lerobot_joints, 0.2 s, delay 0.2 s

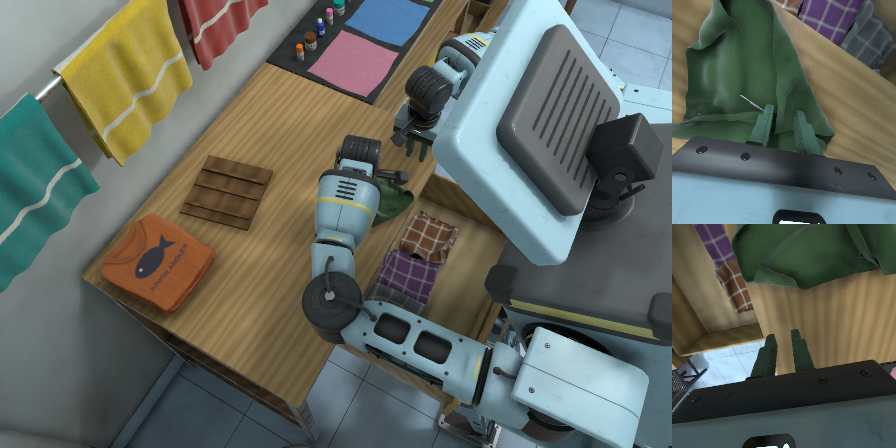R joints 111 48 -79 117 85 -96 -21, 454 -204 862, -1 0 -100, 100 0 -1, 21. L joints 113 7 -87 83 82 -90 -90, 511 -25 825, 0 0 -100, -25 97 0, 29. Torso joints 350. Base. Camera 263 494 1811, 24 -41 -88, -87 -48 -2
{"right_j1.pos": 110.7, "right_j2.pos": 47.7, "right_j3.pos": -79.4, "right_j4.pos": 117.4, "right_j5.pos": 85.5, "right_j6.pos": -95.9, "right_j7.pos": -21.2, "right_grip.pos": 19, "left_j1.pos": 112.6, "left_j2.pos": 7.4, "left_j3.pos": -87.1, "left_j4.pos": 83.1, "left_j5.pos": 81.5, "left_j6.pos": -90.5, "left_j7.pos": -90.3, "left_grip.pos": 26, "t1.pos": 349.6, "forward.pos": 0.0, "left.pos": 0.0, "turn_left.pos": 0.0}

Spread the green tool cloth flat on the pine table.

{"right_j1.pos": 110.7, "right_j2.pos": 47.7, "right_j3.pos": -79.4, "right_j4.pos": 117.4, "right_j5.pos": 85.5, "right_j6.pos": -95.8, "right_j7.pos": -21.2, "right_grip.pos": 19, "left_j1.pos": 112.6, "left_j2.pos": 7.2, "left_j3.pos": -87.1, "left_j4.pos": 82.6, "left_j5.pos": 81.5, "left_j6.pos": -90.5, "left_j7.pos": -90.4, "left_grip.pos": 20, "t1.pos": 349.6, "forward.pos": 0.1, "left.pos": 0.0, "turn_left.pos": 0.0}
